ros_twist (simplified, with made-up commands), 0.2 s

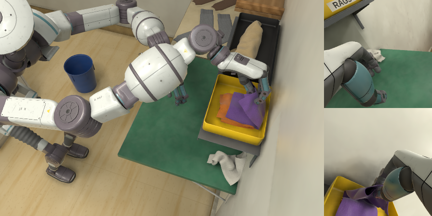R 1074 45 1230, 45 -17 -87, 86 -17 48, 0, tips 19 48 154, 30 63 155, 5 62 155. L 769 161 939, 16 -22 -96, -79 56 -26, 50, tips 21 -23 153, 30 -93 155, 6 -93 155. Base. Camera 962 -535 1918, -19 53 -83, 95 32 -1

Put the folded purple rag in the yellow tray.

right_twist: {linear: {x: -0.024, y: 0.004, z: -0.030}, angular: {x: 0.03, y: 0.12, z: 0.00}}
right_gripper: {position: 0.000}
right_thumb: {thumb_x: 0.000, thumb_y: 0.000, thumb_z: 0.000}
right_index: {index_x: 0.000, index_y: 0.000, index_z: 0.000}
right_middle: {middle_x: 0.000, middle_y: 0.000, middle_z: 0.000}
left_twist: {linear: {x: 0.000, y: 0.000, z: 0.000}, angular: {x: 0.00, y: 0.00, z: 0.00}}
left_gripper: {position: 0.050}
left_thumb: {thumb_x: 0.000, thumb_y: 0.000, thumb_z: 0.000}
left_index: {index_x: 0.000, index_y: 0.000, index_z: 0.000}
left_middle: {middle_x: 0.000, middle_y: 0.000, middle_z: 0.000}
cmd_vel: {linear: {x: 0.000, y: 0.000}, angular: {z: 0.00}}
